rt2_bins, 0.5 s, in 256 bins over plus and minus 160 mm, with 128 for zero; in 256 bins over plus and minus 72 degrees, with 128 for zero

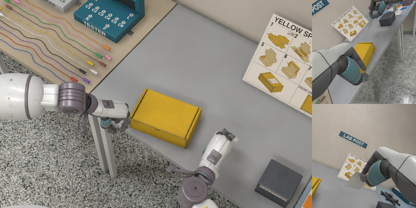R 782 -249 193, 77 -4 -64, 62 -21 75, 0, tips 21 52 152, 25 67 154, 9 56 78. L 676 99 154, 0 -4 -100, -74 67 -3, 2, tips 22 -42 153, 24 -75 155, 9 -54 93. Base. Camera 59 -357 1483, 48 24 -84, 45 -90 0

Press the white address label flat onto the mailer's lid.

0 155 239 126 128 128 133 254 128 128 128 128 128 128 128 128 128 236 129 128 123 121 105 251 128 128 128 128 128 128 128 128 128 128 128 128
